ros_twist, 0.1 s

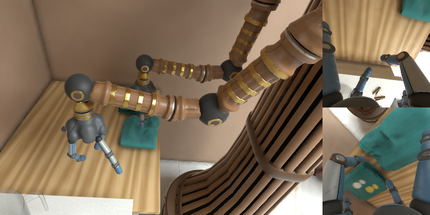R 527 -176 101, 1 -13 -99, 98 18 -1, 97, tips 0 -58 179, 145 0 159, 0 59 179, -146 0 158. L 654 225 188, 0 0 -100, -49 -87 0, 43, tips 0 31 179, 146 0 157, 0 -31 178, -146 0 157. Camera 415 692 827, 1 -77 -63, -99 -10 12

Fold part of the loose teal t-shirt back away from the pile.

right_twist: {linear: {x: -0.009, y: 0.066, z: -0.006}, angular: {x: -0.01, y: 0.04, z: 0.41}}
right_gripper: {position: 0.093}
right_thumb: {thumb_x: 0.000, thumb_y: 0.000, thumb_z: 0.000}
right_index: {index_x: 0.000, index_y: 0.000, index_z: 0.000}
right_middle: {middle_x: 0.000, middle_y: 0.023, middle_z: 0.010}
right_ring: {ring_x: -0.010, ring_y: 0.010, ring_z: -0.010}
left_twist: {linear: {x: 0.000, y: 0.000, z: 0.000}, angular: {x: 0.00, y: 0.00, z: 0.00}}
left_gripper: {position: 0.043}
left_thumb: {thumb_x: 0.000, thumb_y: 0.000, thumb_z: 0.000}
left_index: {index_x: 0.000, index_y: 0.000, index_z: 0.000}
left_middle: {middle_x: 0.000, middle_y: 0.000, middle_z: 0.000}
left_ring: {ring_x: 0.000, ring_y: 0.000, ring_z: 0.000}
